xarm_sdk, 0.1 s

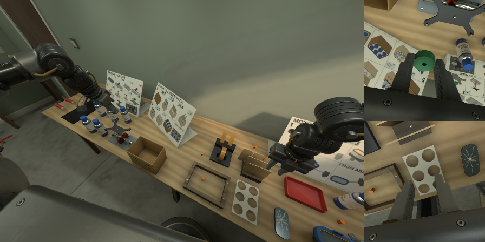R 419 -290 242, 0 0 -100, -34 -94 0, 31. L 513 482 315, 30 -8 -95, 26 97 0, 30. Base. Camera 128 21 727, 68 17 -71, 24 -97 0
right.set_servo_cartesian([418.6, -290.3, 241.7, 179.8, -0.2, -19.8])
right.set_gripper_position(237)
left.set_servo_cartesian([513.4, 481.5, 315.0, 180.0, 18.1, 164.9])
left.set_gripper_position(230)
base.move(0.0, 0.0, 0.0)

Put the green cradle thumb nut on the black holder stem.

right.set_servo_cartesian([419.0, -290.8, 241.4, 179.8, -0.2, -19.8])
left.set_servo_cartesian([514.5, 484.3, 308.5, 179.9, 18.1, 166.7])
left.set_gripper_position(0)
